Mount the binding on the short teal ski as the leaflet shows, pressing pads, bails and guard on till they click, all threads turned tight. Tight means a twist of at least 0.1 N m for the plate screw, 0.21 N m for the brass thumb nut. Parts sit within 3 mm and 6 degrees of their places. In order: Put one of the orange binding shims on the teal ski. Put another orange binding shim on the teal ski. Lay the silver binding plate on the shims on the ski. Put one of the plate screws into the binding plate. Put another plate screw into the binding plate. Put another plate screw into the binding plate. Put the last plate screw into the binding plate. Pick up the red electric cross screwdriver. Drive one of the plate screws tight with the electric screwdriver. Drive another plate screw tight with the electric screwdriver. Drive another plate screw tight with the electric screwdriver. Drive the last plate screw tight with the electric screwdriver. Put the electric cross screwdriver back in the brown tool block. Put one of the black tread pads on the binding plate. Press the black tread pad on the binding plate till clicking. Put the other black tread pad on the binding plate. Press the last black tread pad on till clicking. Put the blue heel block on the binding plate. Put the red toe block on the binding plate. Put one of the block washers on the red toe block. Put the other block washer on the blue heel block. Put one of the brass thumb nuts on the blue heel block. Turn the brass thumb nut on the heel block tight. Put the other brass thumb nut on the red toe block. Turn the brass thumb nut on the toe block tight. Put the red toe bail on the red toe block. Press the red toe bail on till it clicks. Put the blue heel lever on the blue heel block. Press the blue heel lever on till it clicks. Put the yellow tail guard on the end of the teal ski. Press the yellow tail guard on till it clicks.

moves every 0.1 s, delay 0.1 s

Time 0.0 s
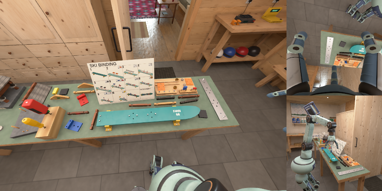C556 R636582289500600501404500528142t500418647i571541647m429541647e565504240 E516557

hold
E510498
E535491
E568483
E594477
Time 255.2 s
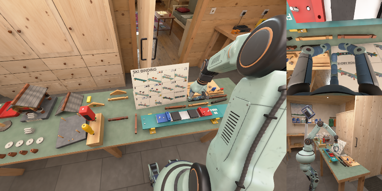C551 R586637359501600499409501542024t500481646i517510645m483510645e564520295 E491552

Rt500513494i483490491m516491491
Rt500498501i502501501m498501501
R501500500501500500500
hold
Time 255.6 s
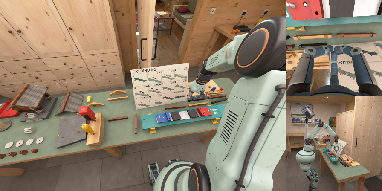C551 R586638361500600500409501542010t500486644i510506643m490506642e564521296 E491552

hold
Rm498501501
B500498500
B500495500
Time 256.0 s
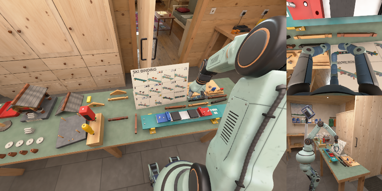C551 R586638361501600500409500542026t500480646i518510646m482510646e564521296 E491552

R500500500 B500491500
B500487500
B500484500
B500481500
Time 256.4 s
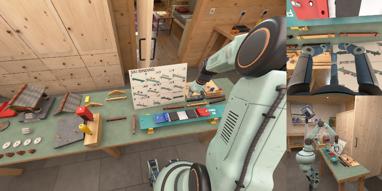C551 R586637361501600500409500542026t500480646i518510646m482510646e563520296 E491552

B500478500
B500475501
B501472501
B501469500
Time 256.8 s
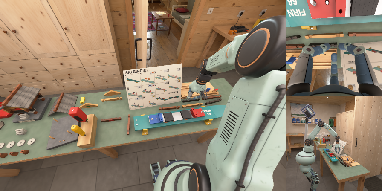C551 R586637361501600500409500542026t500480646i518510646m482510646e563520295 E491552

B500467500
B500466500
B500464500
B500463500
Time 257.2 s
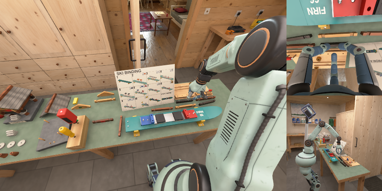C551 R586637361501600500409500542026t500480646i518510646m482510646e562520296 E491552

B500462501
B501461501
B501460501
B500461500
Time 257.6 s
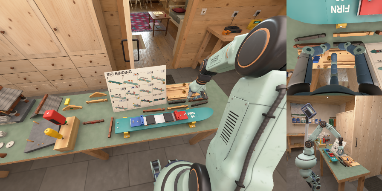C551 R586637361501600500409500542026t500480646i518510646m482510646e562520295 E491552

B500462500
B500462500
B501463501
B501465501
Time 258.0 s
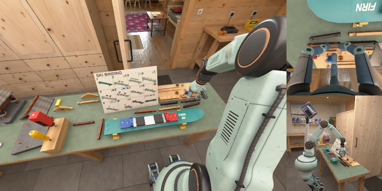C551 R586637361501600500409500542026t500480646i518510646m482510646e562520295 E491552

B500467500
B500469500
B500471500
B500473500
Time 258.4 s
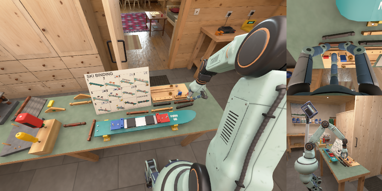C551 R586637361500600500409500542026t500480646i518510646m482510646e562520296 E491552

R500500500 B500476500
B500479500
B500483500
B500487501
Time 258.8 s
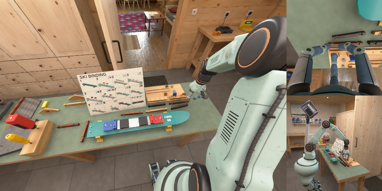C551 R586638360500600500409500542026t500480646i518510646m482510646e563520295 E491552

B501490501
B500493500
hold
hold
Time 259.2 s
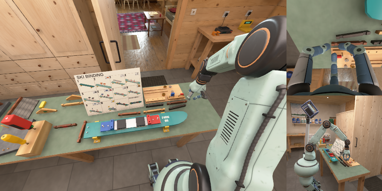C551 R586638360500600500409500542026t500480646i518510646m482510646e563520295 E491552

hold
hold
hold
hold
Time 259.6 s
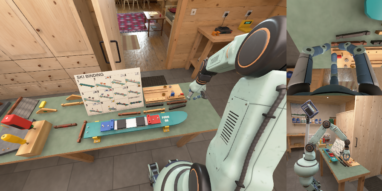C551 R586637360501600500409500542026t500480646i518510646m482510646e564520296 E491552

hold
R499500502500502500500
R496501505500504500500
R490504514500511500500
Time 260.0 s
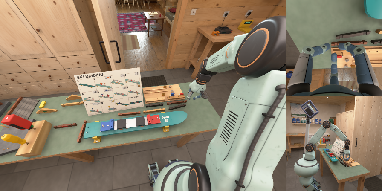C551 R586638361500600500410500544026t500480646i518510646m482510646e564521296 E491552

R484506524500519500500
R479508533500526500500
R475510538501530500500
R473511540501533500500
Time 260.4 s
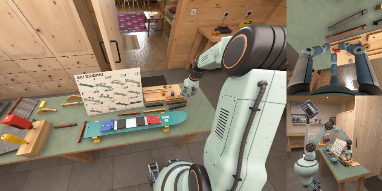C551 R578640372501600500428501569026t500480646i518510646m482510646e562525302 E491552

R473510540501533500500
R473511540501532501500
R476511537501529501500
R482510528501523500500
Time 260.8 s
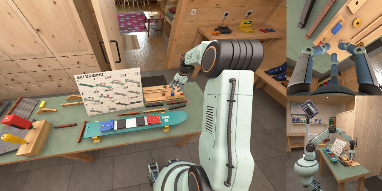C551 R566645389500600500468500595026t500480646i518510646m482510646e558536314 E491552

R488510518501515500500
R494508509501507500500
R498505503
R500503500500501500500
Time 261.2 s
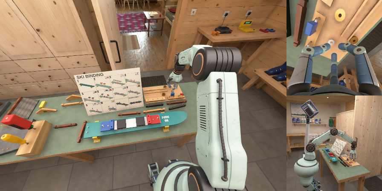C551 R562649396501600500487500599026t500480646i518510646m482510646e556544320 E491552

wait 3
R500500500
hold
hold
R501501499
R502503499
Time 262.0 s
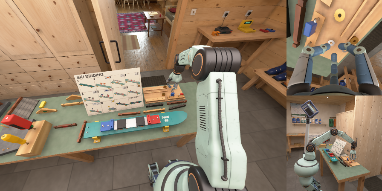C551 R562649396501600500487500599026t500480646i518510646m482510646e556544320 E491552

R504506497500499501500
R505510495
R504513496
R502515498
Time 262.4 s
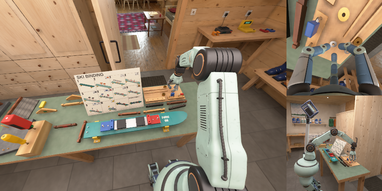C551 R564653395500600500486500599026t500480646i518510646m482510646e557545320 E491552

R501515499
R500514500
R500509500
R500504500
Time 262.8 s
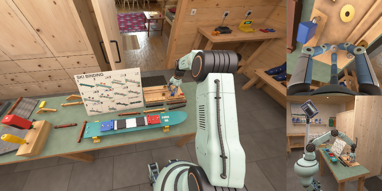C551 R564659394500600500486500599026t500480646i518510646m482510646e558548322 E491552

hold
hold
Rt500504500i497498500m504498500
hold
Rt500505500i496498500m504498500
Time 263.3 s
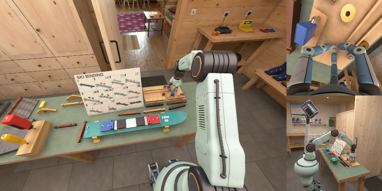C551 R564659394500600500486500599025t500480646i518510646m482510646e558548322 E491552

Rt500499500i499499500m504498500
Rt500501499i499499499m502499499
Rt500505498i494497497m506497497
Rt500509496i490495495m509495495
hold
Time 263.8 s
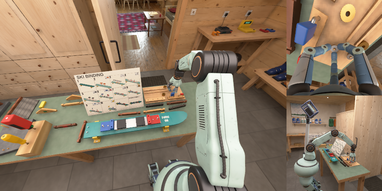C551 R564659394500600500486500599018t500483646i516509646m486508646e558548322 E491552

Rt500505498i494496497m505497497
Ri496498499
Rt500501500i495498498m504498498
Rt500502499i494497497m505498497
hold
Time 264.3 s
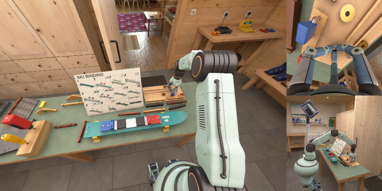C551 R564659395500600500486500599010t500488644i513507645m489506644e558548322 E491552

hold
R500501500
R500498500
R500488499
R499478498t500503499m506497498
R494470493
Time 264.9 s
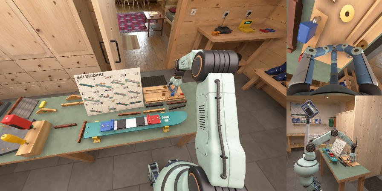C551 R564657394500600500486500599010t500487644i512507644m489506644e557547321 E491552

R489468487
R482470478
R476476470500500500500
R472484464
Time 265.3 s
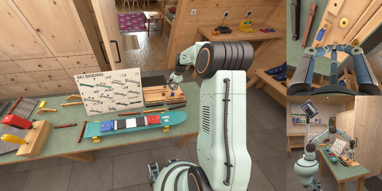C551 R559644389500600500486500599010t500487645i512507644m489506645e555536314 E491552

R470490461
R471495459
R473497458
R475498457
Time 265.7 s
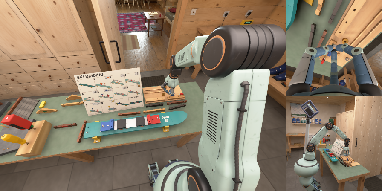C551 R547639372500600501486499599010t500487645i512507644m489506645e549524302 E491552

R476498455
R476498454
R477498454
R477498455
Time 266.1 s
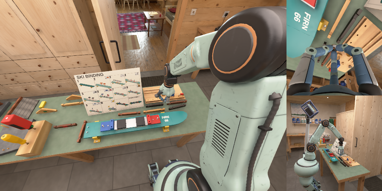C551 R536638353500600501487499599010t500487645i512507644m489506645e546516289 E491552

R477498456
R479498458
R482499463
R487500473
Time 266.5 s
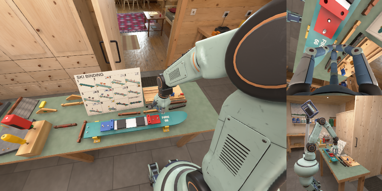C551 R526637334500600501487499599010t500487645i512507644m489506645e544510277 E491552

R492501484
R496502493
hold
hold
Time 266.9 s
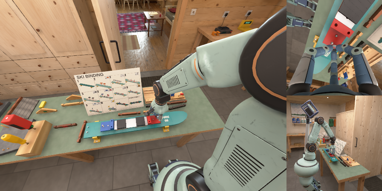C551 R522637326500600500487500599010t500487645i512507644m489506645e544509273 E491552

hold
R500500500
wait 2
R500501500
R501502499
R502503498
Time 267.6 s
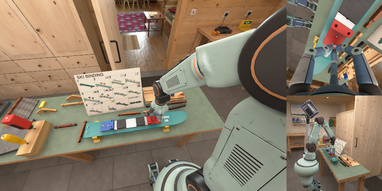C551 R522638326500600500487500599010t500487645i512507644m489506645e543509273 E491552

R503504498
R503504498
R502504499
R501503499
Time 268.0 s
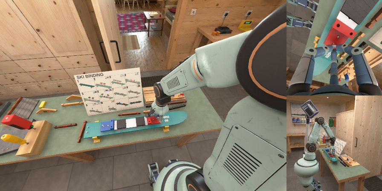C551 R523639325500600500486500599010t500487645i512507644m489506645e543509274 E491552

R501504499
R500504500
R500505500
R500505500
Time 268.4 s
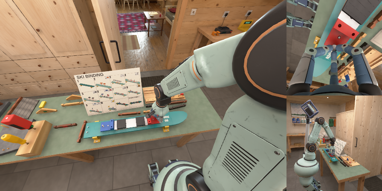C551 R523641325500600500487500599010t500487645i512507644m489505645e543509275 E491552

R500505500
R500505500
R500505500
R500505500
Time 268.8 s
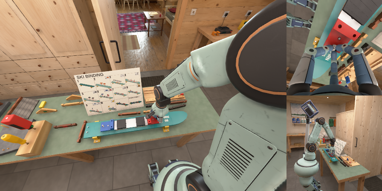C551 R523643324500600500487500599010t500487645i512507644m489505645e542510277 E491552

R500504500
hold
R500500500
hold
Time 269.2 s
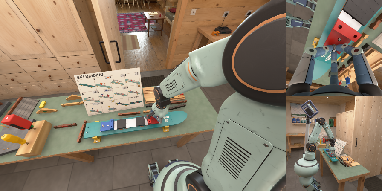C551 R523644325500600500487500599010t500487645i512507644m489506645e542510278 E491552

hold
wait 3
Rt500502499i496498498m504498497
R500500500t500499500i499500500m500500499
R500499500t500495501i503502501m496503501
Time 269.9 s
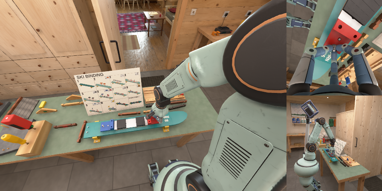C551 R524644325500600500487500599010t500487645i512507644m489506645e542510278 E491552

Rt500494502i505503502m494504502
hold
hold
hold
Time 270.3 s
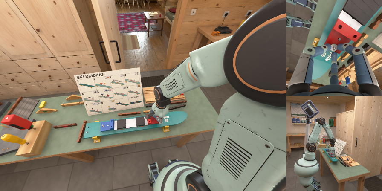C551 R524644325500600500487500599020t500482646i515509646m485509646e542510277 E491552

hold
R500498500
R500495500
R500489500
R500483502500499500500t500498500i502501500m498501500
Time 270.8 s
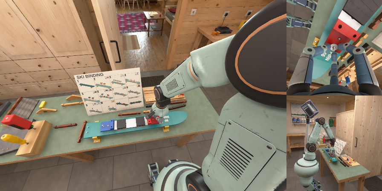C551 R524643324500600500487500599022t500481647i517510646m484510646e543510276 E491552

R503483507500497500500
R507486515500494500500
R513492530500490500500
R519497542500486500500
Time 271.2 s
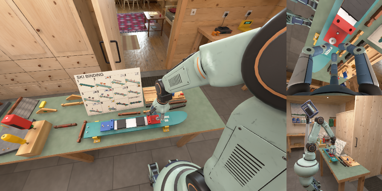C551 R525636328500600500482500598026t500479647i518511646m482510646e544508273 E491552

R522501550500483500500
R523504552500482499500
R523505552500481499500
R523505553501481500500
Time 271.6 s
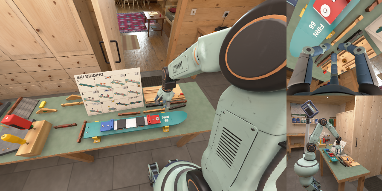C551 R534636348500600500459500591026t500479647i518511646m482511646e545514285 E491552

R523505553501481500500
R524505553501481499500
R524506553501481499500
R524507553501481500500
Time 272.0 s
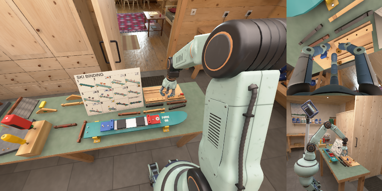C551 R544638371500600500435500576026t500479647i518511646m482511646e548524301 E491552

R523510553501482500500
R522512552501482499500
R522514550501483499500
R520515546501484500500
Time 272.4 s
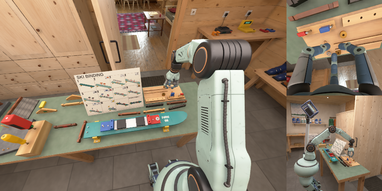C551 R554642393500600500417500555026t500479647i518511646m482511646e553539316 E491552

R515514535501488500500
R509512523501492500500
R504508511501496500500
R502505504
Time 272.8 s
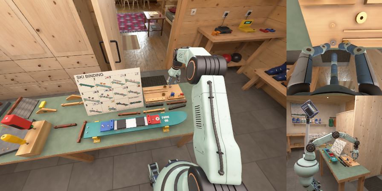C551 R561648408500600500408500539026t500479647i518511646m482511646e556556326 E491552

R500503501
hold
hold
R500500500
